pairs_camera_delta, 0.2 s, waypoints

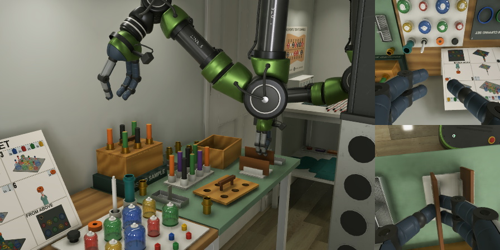R 298 103 1496, 0 97 25, -56 20 -80, 0, tips 0 -8 144, 12 7 146, -12 7 146. L -176 -80 951, -24 90 37, -64 14 -76, 24, tips 0 21 146, 12 -20 147, -12 -20 147. Base. Camera 554, 0 -97 -25

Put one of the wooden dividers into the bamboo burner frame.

R: position x=-17 y=-51 z=+9 rotation rx=-0.5 ry=-0.7 rz=-0.2 thumb thumb_x=+0 thumb_y=+26 thumb_z=-17 index index_x=+0 index_y=-23 index_z=-12 middle middle_x=+0 middle_y=-24 middle_z=-13 | L: position x=+0 y=+0 z=+0 grip=-1 thumb thumb_x=+0 thumb_y=+0 thumb_z=+0 index index_x=+0 index_y=+0 index_z=+0 middle middle_x=+0 middle_y=+0 middle_z=+0 | base forward=+0 left=+0 turn_left=+0.0
